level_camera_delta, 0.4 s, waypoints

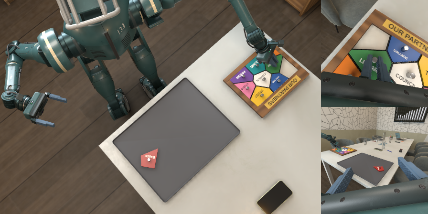R -520 1246 367, 96 7 -27, -24 -28 -93, 110. L 433 1483 660, 56 78 -28, -45 1 -89, 12. Base. Camera 2271, -8 95 29, 100 8 0

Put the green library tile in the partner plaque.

R500500500 L500499500500500500510 B500500500
